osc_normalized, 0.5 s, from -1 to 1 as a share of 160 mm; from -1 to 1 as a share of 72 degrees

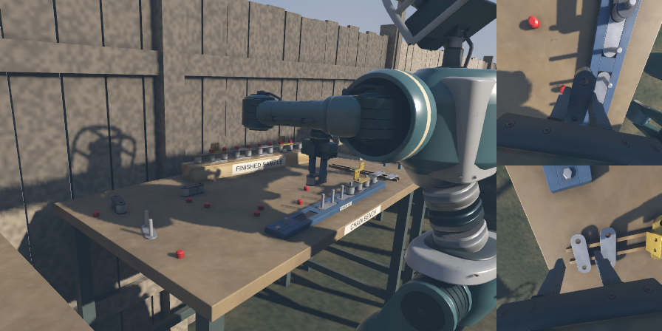R 422 -527 67, -1 0 -100, 99 17 -1, 51. L 404 -29 95, 0 0 -100, -100 -7 0, 30. Base. Camera -334 850 417, 76 -60 -25, -62 -79 3

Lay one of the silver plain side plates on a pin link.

[0.004, -0.051, -0.023, 0.000, 0.000, 0.000, 0.08, -0.103, -0.259, 0.008, 0.003, 0.001, 0.063, 1.00, 0.000, 0.000, 0.000]
